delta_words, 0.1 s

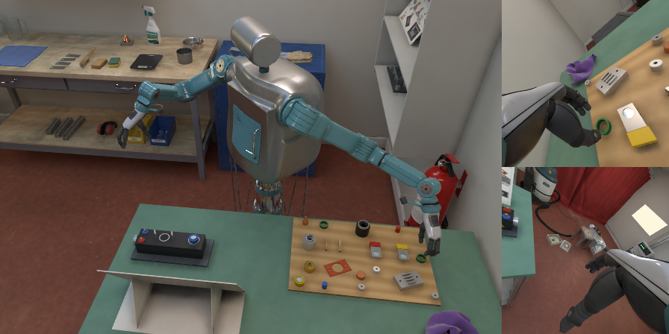R -503 1034 1439, 0 100 0, -83 0 -56, 96, tips 15 -12 123, 21 106 124, 4 106 125. L 621 1203 990, 0 100 0, -15 0 99, 42, tips 16 -19 124, 24 -75 125, 6 -75 125. Base. Camera 1283, -1 64 77, 100 1 0

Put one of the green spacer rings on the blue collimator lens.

L right 1 down 15 near 1 close 1t500500500i500501500m500500500 B500500500
